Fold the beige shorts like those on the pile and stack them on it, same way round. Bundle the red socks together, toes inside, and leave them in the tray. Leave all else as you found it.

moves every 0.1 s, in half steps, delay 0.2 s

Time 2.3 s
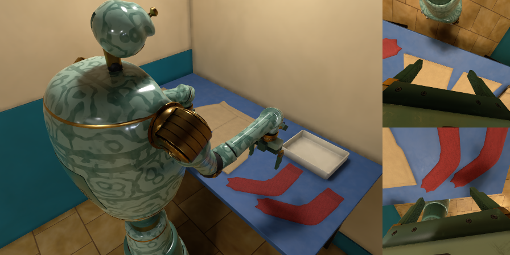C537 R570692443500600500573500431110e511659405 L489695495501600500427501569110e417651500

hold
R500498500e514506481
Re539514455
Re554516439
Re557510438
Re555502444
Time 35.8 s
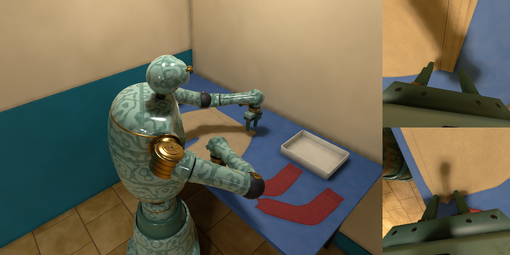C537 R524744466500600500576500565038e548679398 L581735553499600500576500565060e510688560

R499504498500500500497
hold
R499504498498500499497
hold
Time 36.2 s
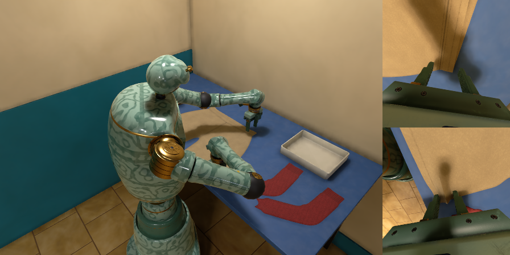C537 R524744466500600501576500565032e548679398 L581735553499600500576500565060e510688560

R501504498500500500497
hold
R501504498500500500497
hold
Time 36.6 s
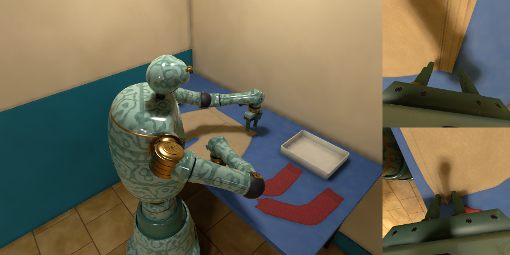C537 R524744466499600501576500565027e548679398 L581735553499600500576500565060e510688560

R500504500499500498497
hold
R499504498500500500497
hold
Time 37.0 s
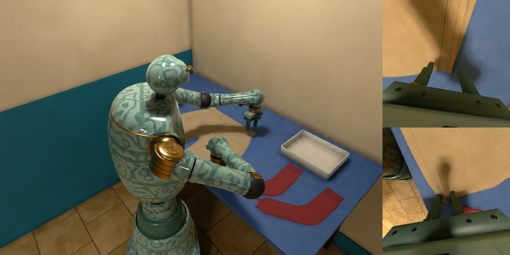C537 R524744466500600500576500565022e548679399 L581735553499600500576500565060e510688560

R501504498500502500497
hold
R501502498500500500497
hold
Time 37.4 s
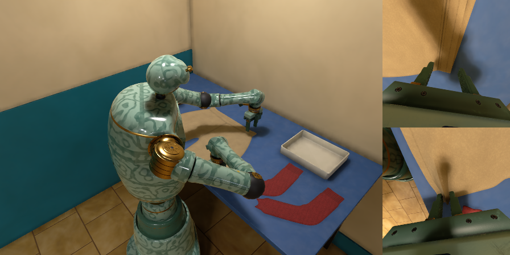C537 R524744466500600501577500564017e548679398 L581735553499600500576500565060e510688560

R501504498500500500497
hold
R499504498498500499497
hold
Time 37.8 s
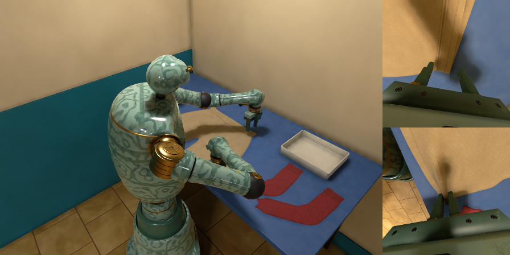C537 R524744466499600501576500565012e548679398 L581735553499600500576500565060e510688560

R501504498500500500497
hold
hold
R502504501
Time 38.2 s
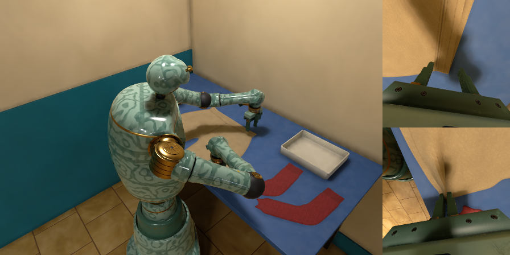C537 R524744466499600501576500565006e548679398 L581735553499600500576500565060e510688560

R504504501
R505504504
R507504504
R507502504
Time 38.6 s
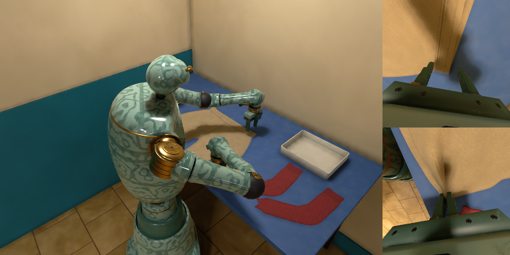C537 R524744466499600501576500565006e548679398 L581735553499600500576500565060e510688560

R507502504
R507504504
R507504504
R507502504
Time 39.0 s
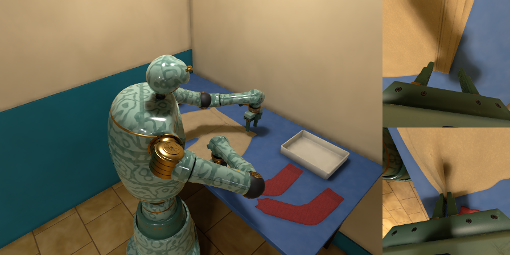C537 R526744467499600501576500565006e548679399 L581735553499600500576500565060e510688560

R507502504
R506504506
R506504506
R507502504
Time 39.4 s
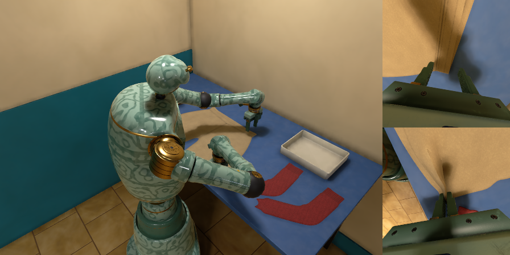C537 R527744468499600501576500565006e548678399 L581735553499600500576500565060e510688560

R507502504
hold
hold
R502504501
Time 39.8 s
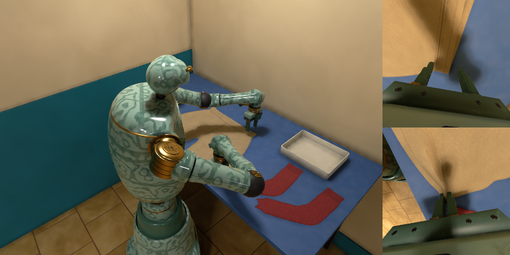C537 R528744469499600501576500565006e549678400 L581735553499600500576500565060e510688560

hold
hold
hold
R500502500
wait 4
L497502489
L495506475
L493512467
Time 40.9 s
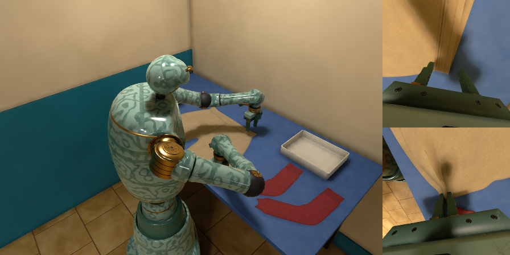C537 R528744469499600501576500565006e549678400 L581735553499600500576500565060e510688560

L493516469
L495520475
L497524482
L499526491
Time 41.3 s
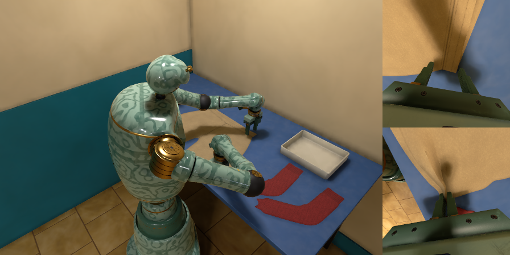C537 R528744469499600501576500565006e549678400 L580739547500600500576500565060e509691558

L499524496
L498514499
hold
L500498500501500498500
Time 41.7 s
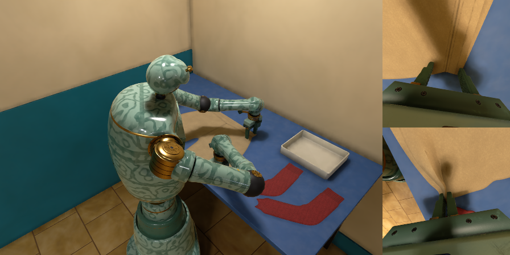C537 R528744469499600501576500565006e549678400 L580743545499600500576501565060e509692556

hold
L500500500
hold
L500502500
L500504500
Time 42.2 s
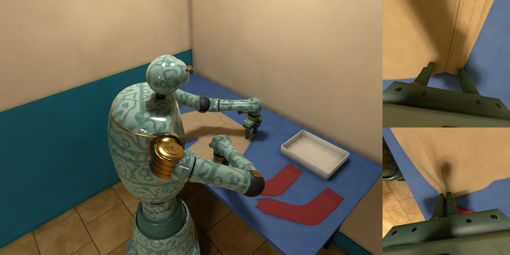C537 R528744469499600501576500565006e549678400 L580743545500600500576500565060e508693556

L500504500
L498504499
L498506499
hold
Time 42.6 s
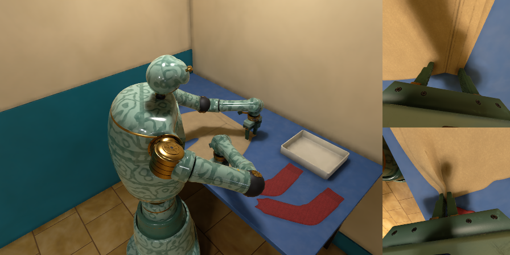C537 R528744469499600501576500565006e549678400 L580744545500600500576500565060e508693556

L500504500
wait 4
R507504504 L498504501499500502497
R517504514
R525504520 L500504500498500499497
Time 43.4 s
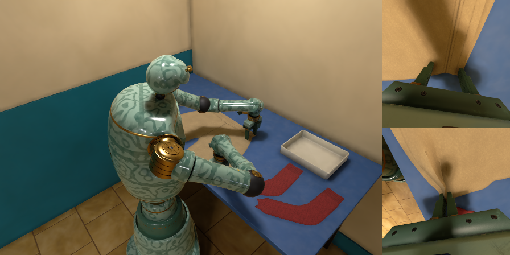C537 R528744469499600501576500565006e549678400 L580744545500600500576500565060e508693556

R525502520
R520502517 L498506499499500502497
R515504513
R510502507 L498504499499500502497
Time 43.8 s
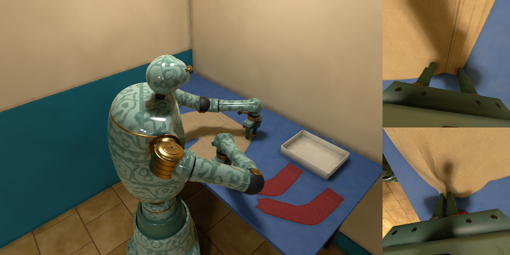C537 R532744473499600500576500565006e549678403 L580744545501600500576500565052e508693556

hold
R502504501 L500504500500500500497
hold
L498504499500500500497
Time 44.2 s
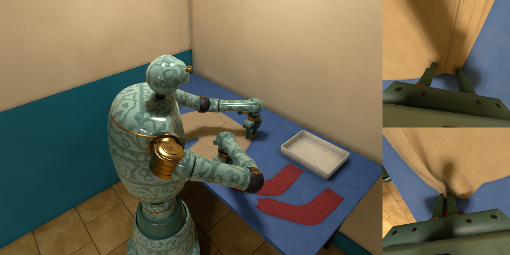C537 R534744474499600501576500565006e549678404 L580744545500600500576500565047e508693556

hold
L498506499498500501497
hold
L498504499499500502497
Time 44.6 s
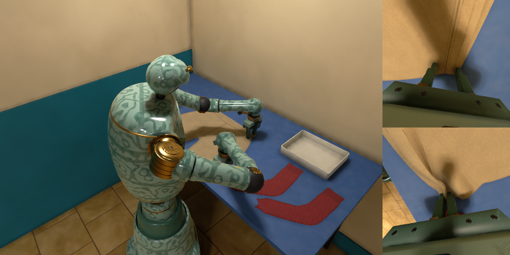C537 R534744474499600501576500565006e549678404 L580744545501600500576499565042e508693556

hold
L498504499500500500497
hold
L498504499499500502497
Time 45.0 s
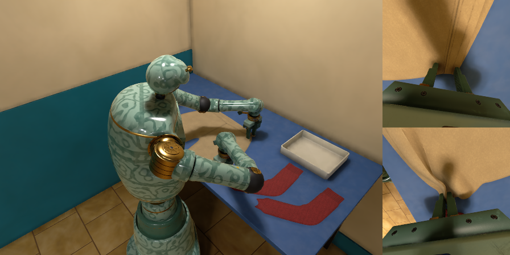C537 R534744474499600501576500565006e549678404 L580744545500600500576500565036e508693556

L498504499499500502500
L498504499500500500497
hold
L498504499499500502497
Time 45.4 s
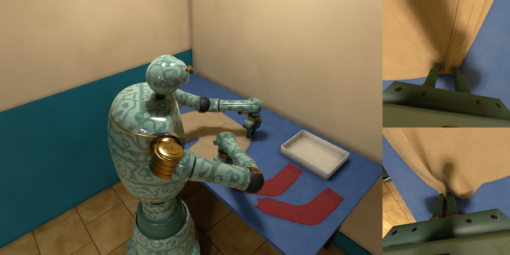C537 R534744474499600501576500565006e549678404 L580744545500600500576500565034e508693556

hold
L500504500499500502497
hold
L498504499500500500497
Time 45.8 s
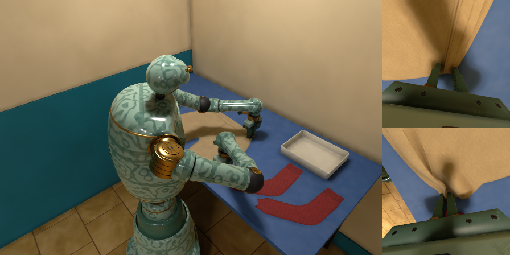C537 R534744474499600501576500565006e549678404 L580744545500600500576500565026e508693556

hold
L498504499498500499497
hold
L498504499500500500497
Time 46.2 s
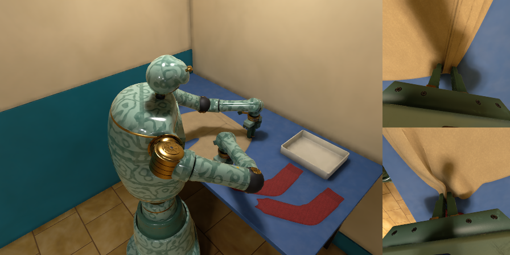C537 R534744474499600501576500565006e549678404 L580744545500600500576500565021e508693556

hold
L498504499499500502497
hold
L500504500500500500497
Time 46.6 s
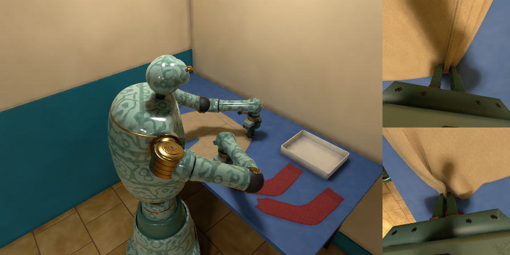C537 R534744474499600501576500565006e549678404 L580744545501600500576499565019e508693556

L500504500500500500500
L498504499500500500497
hold
hold
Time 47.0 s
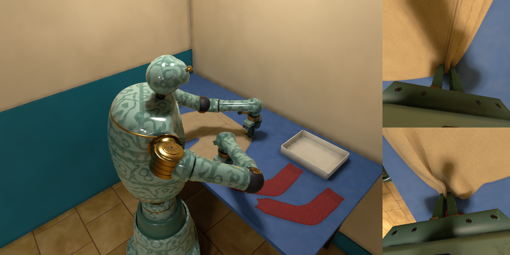C537 R534744474499600501576500565006e549678404 L580744545500600500576500565014e508693556

R499502498499500498490 L500504500499500502494
R494502494 L500504500499500502494
R487502488500500500500 L500504500500500500495
R484502485 L500502500500500500495
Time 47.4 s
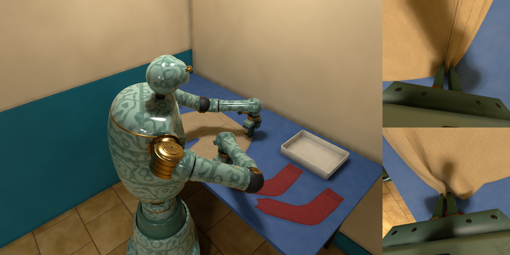C537 R533744474500600500576500565005e549678404 L580744545500600500576500565011e508693556

R482502484 L500502500500500500495
R483502486
R488502490
hold
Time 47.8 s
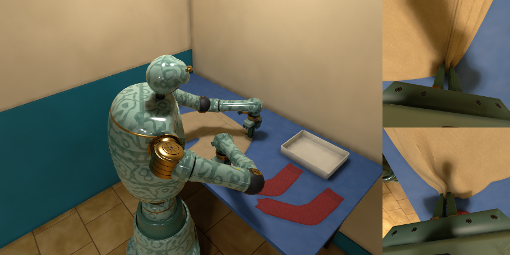C537 R530744471500600501576500565005e549678402 L580744545500600500576500565010e508693556

R499504498
hold
R499502498
hold
hold
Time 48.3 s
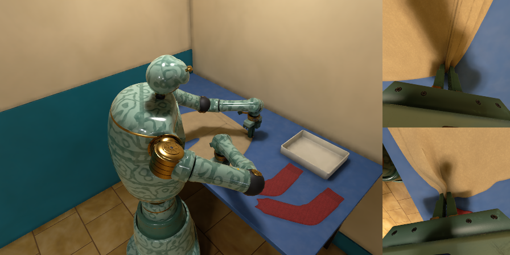C537 R529744470500600501576500565005e549678401 L580744545500600500576500565010e508693556

hold
R498490499 L498496501499500498500
R496476501 L497490503497500495500
R493462504 L497482503497500495500
R490456505 L497478503497500495500
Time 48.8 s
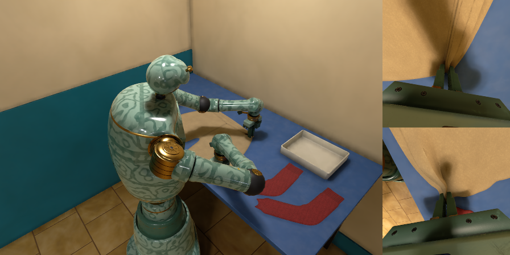C537 R529743470500600501576500565005e549677401 L580744545501600500576499565010e508693557

R489452507 L496476505498500493500
R489450509 L496476507496500493500
R486448512498500499500 L494474506496500493500
R483446514 L494474506497500491500
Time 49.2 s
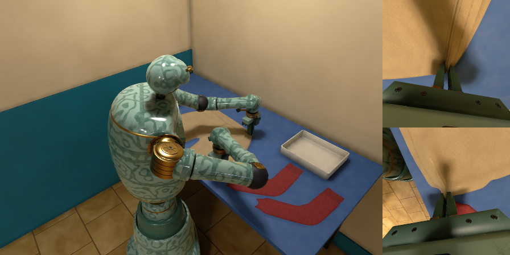C537 R527732471500600501576500565005e552669404 L579739547506600497576497565010e505693561

R481446515 L494476506497500491500
R480446517 L493476508495500490500
R478448523 L493478508495500490500
R477448527e500464535 L493478510497500491500
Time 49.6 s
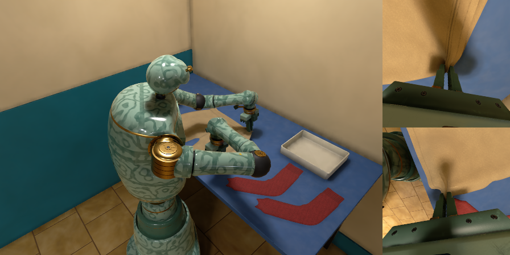C537 R523723474501600500576500565005e553662408 L578734548512599495576494565010e502693564

R475450528 L493480510497500491500
R474452530 L493480510495500488500
R474458532 L493482508495500490500
R474462532 L491484510497500491500
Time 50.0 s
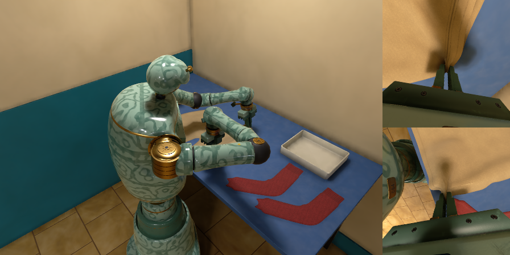C537 R518711480500600500576500565005e553651418 L576729550520598491575490565010e496694569

R476466530 L491488508497500491500
R477470528 L494488506496500493500
R480474525 L494492505497500495500
R483478522 L496492507499500496500
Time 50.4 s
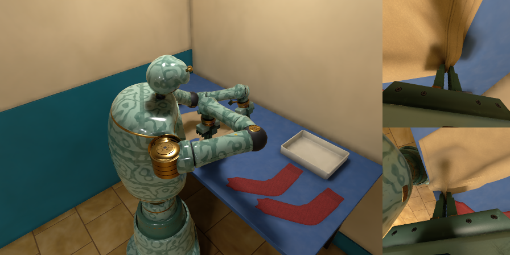C537 R513704487500600500576500565005e551645426 L575727552526596488574488566010e492694572

R490486514 L497496503499500496500
hold
hold
L500498500
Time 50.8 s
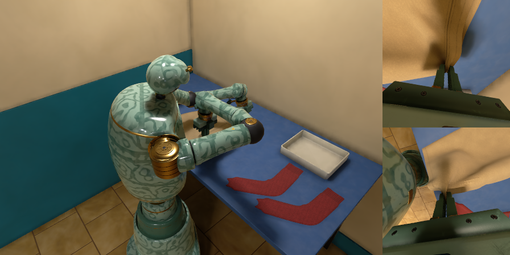C537 R511701490500600500576500565005e549642429 L574726553529595488574486566010e490694573

hold
hold
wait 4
B498504499
B495509499
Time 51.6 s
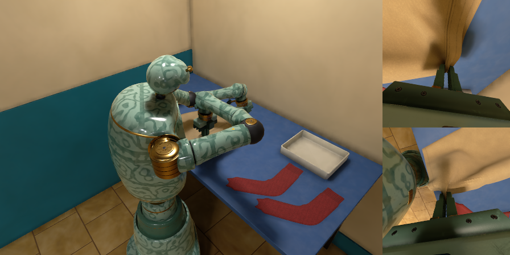C537 R511701490500600500576500565005e549642429 L574726553529595488574486566010e490694573

B492514500
B490519501
B487525500
B484530500
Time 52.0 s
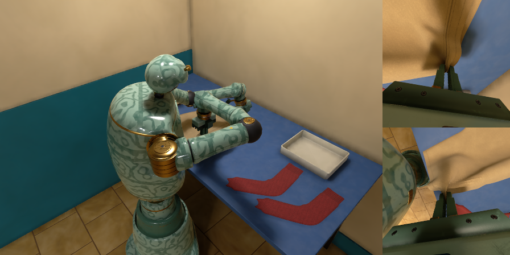C537 R508701493500600500576500565005e547642432 L572726555528595488574486566010e488694576

B481534500
B479538500
B478540500
B477542500
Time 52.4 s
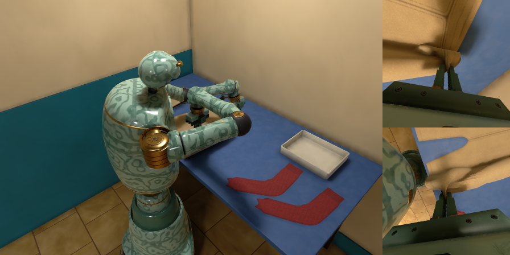C537 R499701505500600500576500565005e535642446 L562726568529595488574486566010e477694590

B476543501
B476543501
B477542500
B477541500
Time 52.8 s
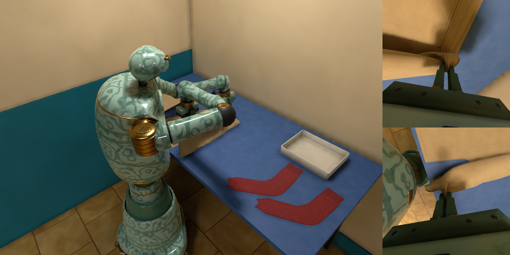C537 R486701521500600500576500565005e523642462 L549726584529595488574486566010e464694606

R501500498 B478539500
B480536500
B483532500
B485527500
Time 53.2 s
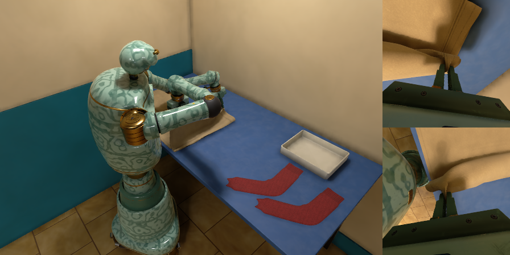C537 R473701536500600500576500565005e511642477 L537726599529595488574486566010e452694620

B488522501
B491517501
B494512500
hold
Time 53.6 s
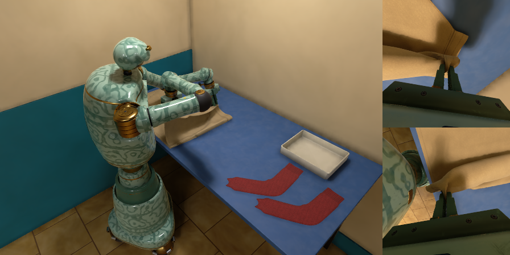C537 R466701545500600500576500565005e504642485 L529726608529595488574486566010e445694629

hold
hold
hold
hold
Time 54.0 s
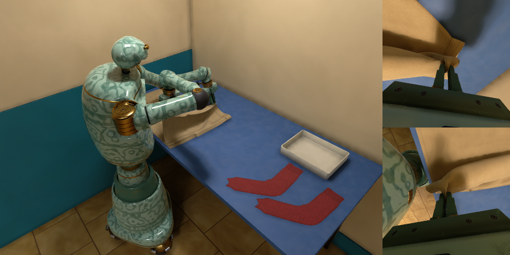C537 R465701547500600500576500565005e503642486 L528726610529595488574486566010e444694630

hold
hold
hold
hold
